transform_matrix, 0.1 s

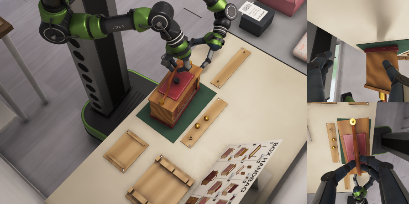R 375 -100 1029, -5 1 -100, -100 4 5, 7, tips 0 -12 145, 12 11 146, -12 12 146. L 343 100 842, -45 -73 -51, 83 -55 5, 120, tips 0 69 145, 12 -68 147, -12 -68 147. Base. Camera 725 -740 2039, -30 41 -86, 85 53 -4
right matrix: -0.042 -0.998 -0.050 0.375 -0.999 0.042 0.009 -0.100 -0.007 0.050 -0.999 1.029; gripper: 0.007; thumb: 0.000 -0.012 0.145; index: 0.012 0.011 0.146; middle: -0.012 0.012 0.146
left matrix: 0.318 0.834 -0.452 0.343 0.408 -0.550 -0.729 0.100 -0.856 0.047 -0.515 0.842; gripper: 0.120; thumb: 0.000 0.069 0.145; index: 0.012 -0.068 0.147; middle: -0.012 -0.068 0.147
base: 0.000 0.000 0.000

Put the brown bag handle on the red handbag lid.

right matrix: -0.040 -0.998 -0.051 0.375 -0.999 0.039 0.010 -0.099 -0.008 0.052 -0.999 1.028; gripper: 0.010; thumb: 0.000 -0.014 0.145; index: 0.012 0.013 0.146; middle: -0.012 0.014 0.146
left matrix: 0.317 0.834 -0.452 0.343 0.408 -0.550 -0.728 0.100 -0.856 0.047 -0.515 0.842; index: 0.012 -0.068 0.146; middle: -0.012 -0.068 0.146
